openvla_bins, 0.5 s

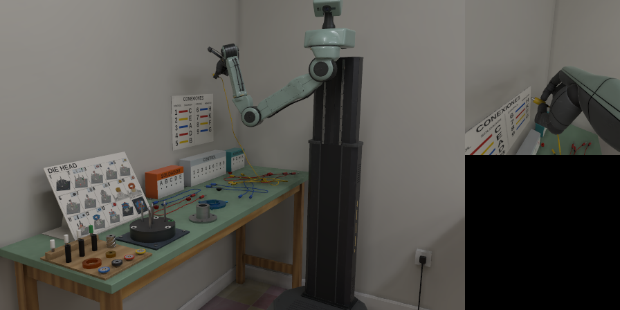R -87 -432 2340, -44 67 60, 36 -48 80, 1, tips 22 41 129, 25 67 131, 8 54 76, -14 52 68. Base. Camera 586, 0 -98 -18

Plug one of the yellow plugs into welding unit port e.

118 113 108 133 126 128 0 128 128 128 128 128 128 128 128 128 128 128 128 128 128 128
